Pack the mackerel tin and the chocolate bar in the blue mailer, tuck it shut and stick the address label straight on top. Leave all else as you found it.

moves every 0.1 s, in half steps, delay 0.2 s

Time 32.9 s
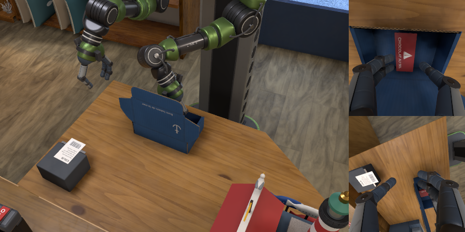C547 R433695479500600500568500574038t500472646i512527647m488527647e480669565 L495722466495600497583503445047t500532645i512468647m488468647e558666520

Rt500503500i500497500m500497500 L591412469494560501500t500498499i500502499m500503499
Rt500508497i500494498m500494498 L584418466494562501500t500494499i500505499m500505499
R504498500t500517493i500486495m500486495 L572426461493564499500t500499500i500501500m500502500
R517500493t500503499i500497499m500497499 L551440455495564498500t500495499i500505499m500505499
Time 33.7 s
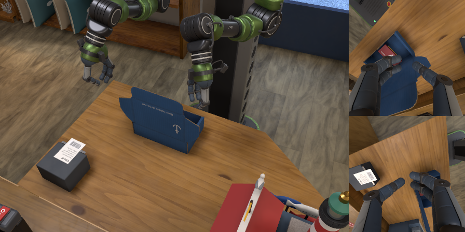C547 R439695476500600500568500574007t500488642i512513644m488513644e481669564 L516697451493600498522500402019t500518644i512481646m488483646e575671524

R578498463t500496501 L483490441500556491500i500500501
R566498470 L488492454501546493500
R548498480 L491494468500534496500
R528498489 L495494482499520498500
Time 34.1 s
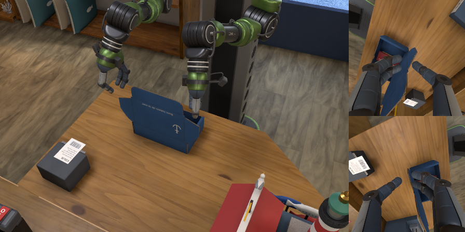C547 R452695469500600500568500574021t500480645i512519646m488519646e484668561 L512695440499600500486500401022t500520645i512481647m488481647e571669517

hold
hold
hold
hold
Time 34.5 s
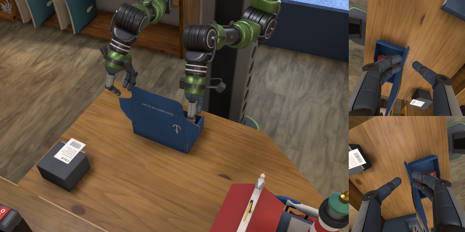C547 R456695467500600500568500574021t500480645i512519646m488519646e485668560 L512695437500600500477500403022t500520645i512481647m488481647e570668516

hold
R499516503 L501516502500502500500
R499532503 L499532503500504500500
R500546504 L499546503
R499548503 L499550503
R501546502 L501546502
